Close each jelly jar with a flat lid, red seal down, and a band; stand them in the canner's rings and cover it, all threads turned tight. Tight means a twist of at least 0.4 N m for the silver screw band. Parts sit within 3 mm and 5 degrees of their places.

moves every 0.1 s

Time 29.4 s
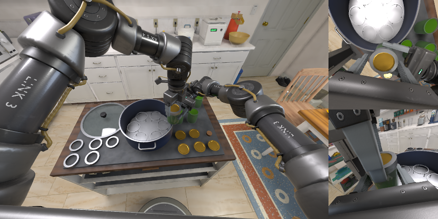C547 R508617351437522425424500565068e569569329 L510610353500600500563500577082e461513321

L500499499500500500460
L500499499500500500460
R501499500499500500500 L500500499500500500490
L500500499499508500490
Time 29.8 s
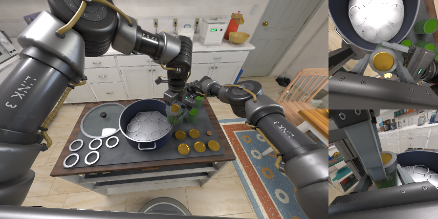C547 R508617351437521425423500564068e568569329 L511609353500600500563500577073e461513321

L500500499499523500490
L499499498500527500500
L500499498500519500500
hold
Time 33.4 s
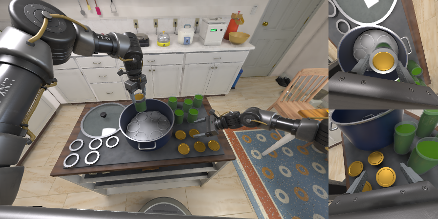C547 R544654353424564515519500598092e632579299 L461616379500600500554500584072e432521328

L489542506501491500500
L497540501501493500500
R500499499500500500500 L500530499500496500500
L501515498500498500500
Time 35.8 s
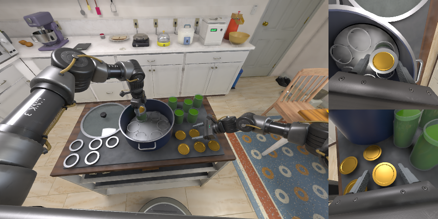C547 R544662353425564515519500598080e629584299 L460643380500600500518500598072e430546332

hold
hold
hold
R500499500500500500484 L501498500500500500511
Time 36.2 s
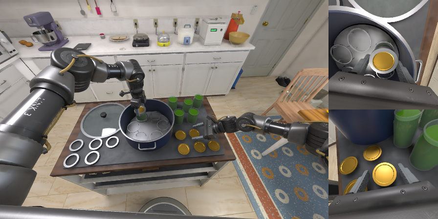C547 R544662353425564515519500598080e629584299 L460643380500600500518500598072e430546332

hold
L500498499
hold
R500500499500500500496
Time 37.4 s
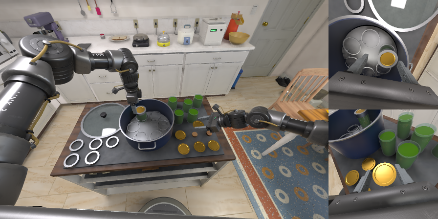C547 R548644360432564535546500589066e636577294 L455629374500600500490500599083e420537331

R520473528500520500500 L476495475500480500500
R521481528500518500500 L476499475500481500500
R520486526501514500500 L476499474500481500500
R515491519501509500500 L477499474500481500500
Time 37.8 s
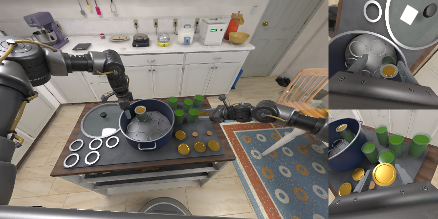C547 R557636371442564550565500576066e639573293 L445628363500600501463499593083e405537326

R507496509500504500500 L477500474499480500500
R502499502 L476500474499480500500e473493487
L476500474500481500500e472491485
L476500474500481500500e471495484
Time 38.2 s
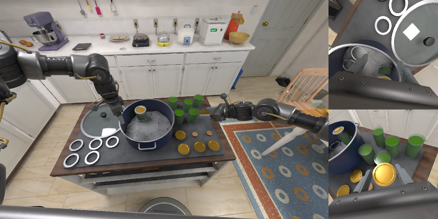C547 R558636372443564551566500575066e639573293 L436628353500600501439499579083e392535320

L477500473500480500500
L476501473499480500500
L477503475499481500500
L478509476499481500500
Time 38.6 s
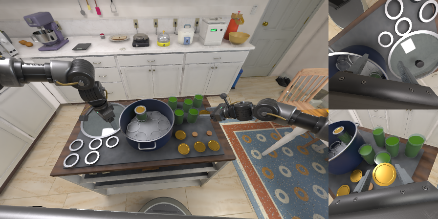C547 R558635372442564551566500575066e639573293 L427629342500600500419500559083e381536313

L481516479500480500500
L485524483500480500500
L491530490500480500500
L496534495500481500500
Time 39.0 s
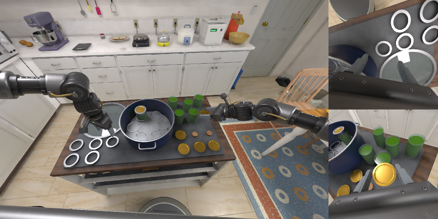C547 R558635372443564551566500575066e639573293 L422639336500600500406500534083e374542310

L499535499500481500500
L499534500500482500500
L500532500500485500500
L500523499500490500500
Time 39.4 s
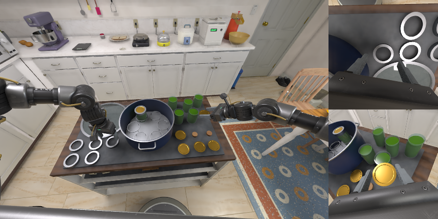C547 R558636372443564550566500575066e639573293 L421653336500600499401500511083e375552311

L500511500
hold
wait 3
L500500500
L500501500
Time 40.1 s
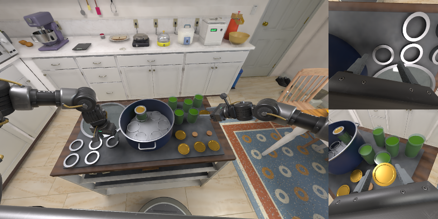C547 R558636372443564551566500575066e639573293 L421654336500600500400500510083e375554311

hold
hold
hold
R490502509 L500509501
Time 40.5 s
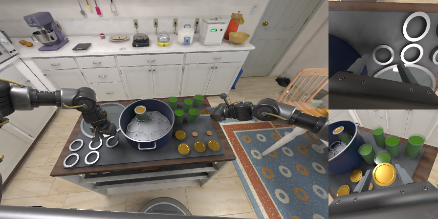C547 R557636372443564551566500575066e639573293 L421655336500600500400500510083e375554311

R480504518 L500517501
R471506526 L500523501
R470507528e472504528 L499523501
R477511521 L499520500
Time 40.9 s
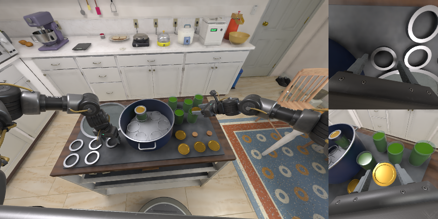C547 R546638382442564550566500575066e630575302 L421664336500600499400500510083e377560312

R488513511 L500514499
R496510503 L501506499501500500500
hold
hold
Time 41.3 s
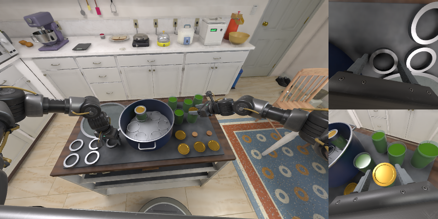C547 R544642384442564551566500575066e625577305 L421666336500600500400500510083e377562312

hold
hold
R501500500500500500515 L500500500500500500460
L500500500500500500460
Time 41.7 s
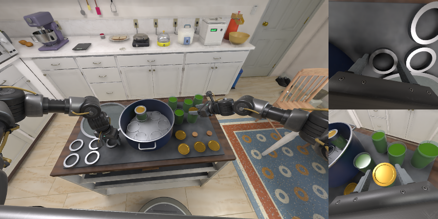C547 R544642384443564551566500575070e625577305 L421666336500600500400500510074e377562312

L500500500500500500460
L500500500500500500490
R499504500502500503500 L500495500500500500490
R498509500507500508500 L500488500500500500490
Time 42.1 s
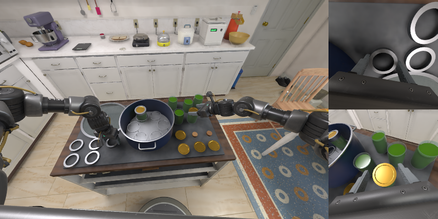C547 R544643384441562552566500575081e626578305 L421665336500600500400500510072e377562312

R499514500510500511500 L501476500500497500500
R501514500512500512500 L502466500500493500500
R500513501513500513500 L502457500500489500500
R500514500512500513500 L503454500500487500500e497470498
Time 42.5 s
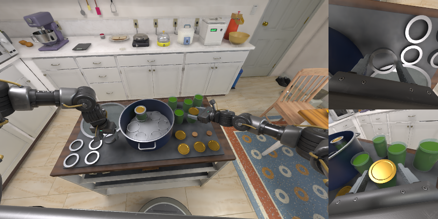C547 R544648384432542560566500575081e626590298 L422651336500600501400500499072e375555311

R499514501512500513500 L504452501500485500500
R499514501512500513500 L506453501499485500500
R500513499510500511500 L506459501499487500500e503469499
L505467501499489500500e506470500
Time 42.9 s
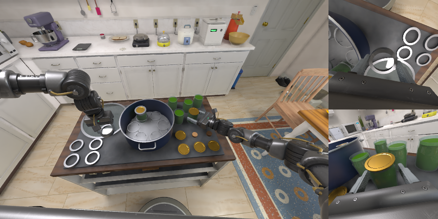C547 R544654384426521564566500576081e622602293 L424633337500600500402500479072e375542310

L504478500500493500500
L502489500500497500500
hold
hold
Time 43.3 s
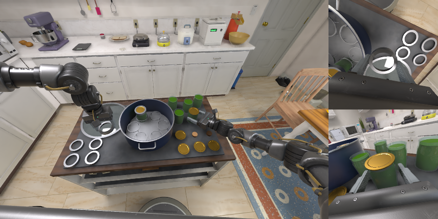C547 R544654384426521564566500575081e622604293 L425629337500600500403500475072e376537310

hold
hold
R500500500
R500500500500500500460
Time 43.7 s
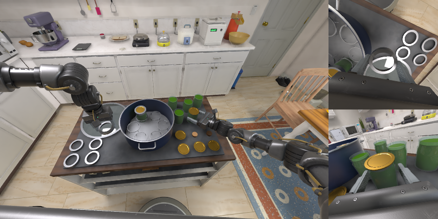C547 R544654384426521564566500575081e621604293 L425629337500600500403500475072e375537310

R500500500500500500460
R500500500500501500460
R500500500500501500460
R500500500500500500490
R500500500500500500490
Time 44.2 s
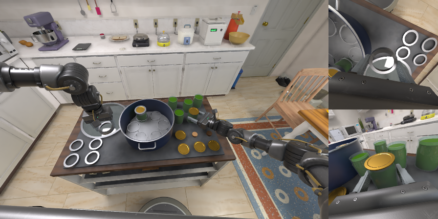C547 R544654384427521565566500575069e621604293 L425629337500600500403500475072e376537310

R500495499500500500490 L500500500500487500500
R500487498 L500500500500465500500e501496500
R501473496 L500500499500448500500e504492501
R502462493501501500500 L500499499500442500500
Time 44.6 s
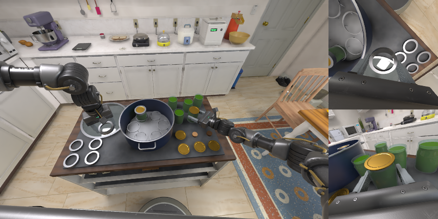C547 R544649383427521565566500575069e624601292 L425629337500600500421500438072e376536309

R503453489501504500500 L500499499500441500500
R502449487500507500500 L500499499500441500500e499503500
R496449484500509501500 L506496500500450500500
R487453481501510501500 L518489503500466500500
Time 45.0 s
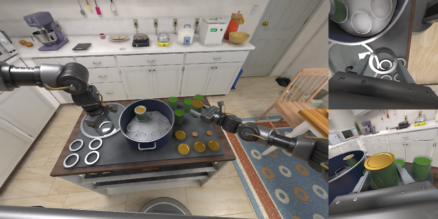C547 R545630379433522571573500568069e634593288 L425629337500600500488500401072e376536310

R476464477501510501500 L530483505500479500500e526480514
R466476476500510501500 L538479506500482500500e533474516
R459487475500509501500 L541477507500481500500e535478516
R454493475501510500500 L542476507500480500500e535482515
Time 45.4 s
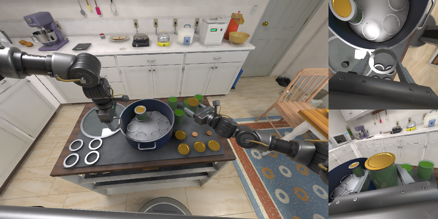C547 R532619369444521580582500557069e630597289 L439621340500600500518500402072e388528317

R453496476501510500500e456542509 L541476507500480500500e538476512
R454496476500510500500e446549505 L540477506500480500500e539475509
R459497478500508501500e441550499 L541476506500480500500e538480508
R467498481500507501500e442547493 L542477506500481500500e536486507
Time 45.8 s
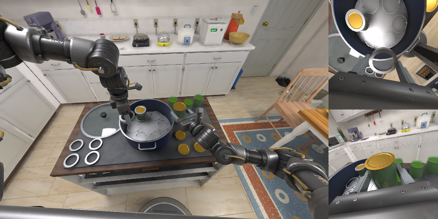C547 R515618359455521587589500546069e610615290 L456611343500600500545500411072e404519321

R478498488501505500500e456532492 L542477506500481499500e538482504
R489499494e476516495 L543478507500480499500e541478501
Re493504499 L543478507500480500500
L544481507500481500500
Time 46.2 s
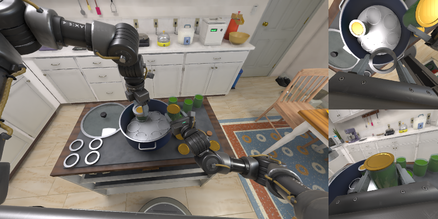C547 R509618356460521589591499542069e599624288 L472603346500600500565499424072e421512323

L546485507501481500500
L546489507501480500500
L546492507500480500500
L546494507500480500500e549498496
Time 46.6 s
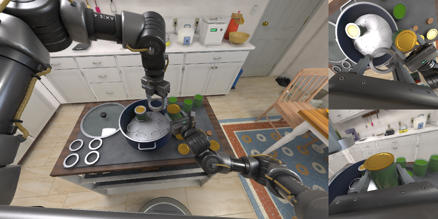C547 R509618356459521589591500542069e599623288 L492597350500600500585500448072e438512324

L545497507501482500500e548496493
L541499507501484500500e543501493
L530502504500488499500e532507497
R499499499 L518506502500494499500
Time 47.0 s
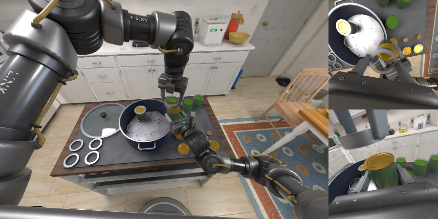C547 R509618356459521589591500542069e599624288 L508597353500600499595500469072e456512322

L507506502
L501505501
L500502500
L500501499
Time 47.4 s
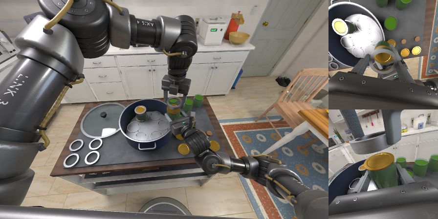C547 R509618356459521589591500542069e599624288 L511599353500600500595500470072e458514322

hold
hold
hold
L499510500
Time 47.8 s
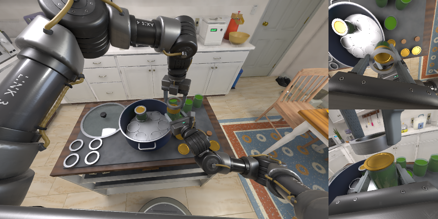C547 R509618356459521589591500542069e599624288 L510599353500600500595500470072e458514322

L499519500
L499523500
L500518500
L500511499
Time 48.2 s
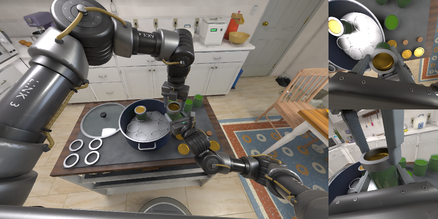C547 R509618356459521589591500542069e599624288 L510607353500600500595500470072e458519324

hold
hold
hold
hold
L500503500
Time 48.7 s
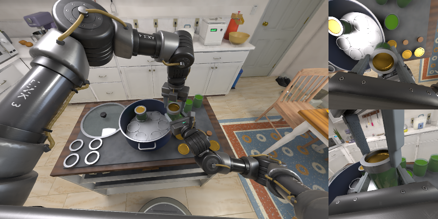C547 R509618356459521589591500542069e599624288 L510608353500600500595500470072e458520325

R500498500500499500500 L500505500500503501500
R499498500501492501500 L500505499500522501500
R498497500501485500500 L500502499500543501500e505489494
R499496499501480500500 L501502499500556500500
